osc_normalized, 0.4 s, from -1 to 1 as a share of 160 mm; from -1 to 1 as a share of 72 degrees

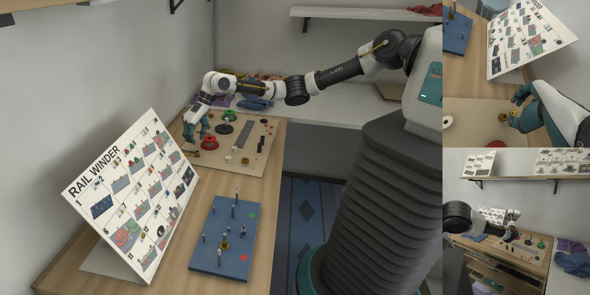R 526 -543 94, 0 0 -100, 98 19 0, 27, tips 15 26 125, 24 68 125, 7 68 125, -10 40 66, -22 39 59. Base. Camera 936 279 642, -45 -71 -54, -85 53 0

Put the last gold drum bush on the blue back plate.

[-0.015, -0.043, -0.211, 0.000, 0.002, -0.006, 0.44, 0.000, 0.000, 0.000, 0.000, 0.000, 0.000, 0.000, 0.000, 0.000, 0.000, 0.000, 0.000, 0.000, 0.000, 0.000, 0.000, 0.000, 0.000]
